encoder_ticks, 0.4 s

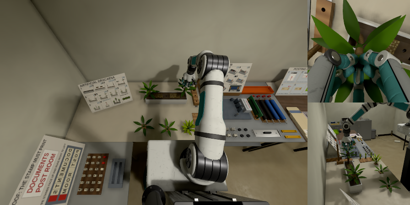R joints 9 60 70 -3 50 -61, 713 -111 246, -1 -4 -100, 59 80 -3, 14, tips 0 -15 146, 14 -5 146, 9 12 145, -9 13 146, -14 -4 146. Torso joints 866. Base. Head 0 57. Camera 14 186 1049, 54 0 -84, 0 -100 0
2150,2728,2844,2017,2620,1356,14,0,-15,146,14,-5,146,9,12,145,-9,13,146,-14,-4,146,866,0,0,2048,2047,2700

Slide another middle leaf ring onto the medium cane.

2150,2727,2844,2017,2620,1356,17,0,-17,146,16,-5,146,10,13,146,-10,14,146,-16,-5,146,866,0,0,2048,2047,2700
